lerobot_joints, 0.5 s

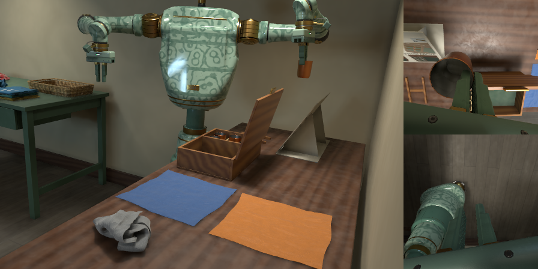R joints 71 84 -75 125 119 -105 76, 328 -381 300, -1 1 -100, -4 -100 -1, 16. L joints 109 86 -88 114 -138 134 37, 351 459 438, 7 10 -99, 85 -52 1, 5. Torso joints 481. Base. Camera 1782 240 516, -95 -11 -28, -13 99 7
{"right_j1.pos": 71.4, "right_j2.pos": 84.0, "right_j3.pos": -74.8, "right_j4.pos": 125.1, "right_j5.pos": 118.8, "right_j6.pos": -105.2, "right_j7.pos": 76.4, "right_grip.pos": 14, "left_j1.pos": 108.8, "left_j2.pos": 85.7, "left_j3.pos": -87.7, "left_j4.pos": 114.1, "left_j5.pos": -137.7, "left_j6.pos": 134.2, "left_j7.pos": 36.6, "left_grip.pos": 5, "t1.pos": 480.5, "forward.pos": 0.0, "left.pos": 0.0, "turn_left.pos": 0.0}

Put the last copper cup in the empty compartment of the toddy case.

{"right_j1.pos": 71.1, "right_j2.pos": 83.9, "right_j3.pos": -75.0, "right_j4.pos": 124.9, "right_j5.pos": 118.3, "right_j6.pos": -104.7, "right_j7.pos": 76.1, "right_grip.pos": 14, "left_j1.pos": 111.0, "left_j2.pos": 80.7, "left_j3.pos": -87.6, "left_j4.pos": 126.6, "left_j5.pos": -129.2, "left_j6.pos": 130.9, "left_j7.pos": 37.0, "left_grip.pos": 5, "t1.pos": 482.9, "forward.pos": 0.0, "left.pos": 0.0, "turn_left.pos": 0.0}
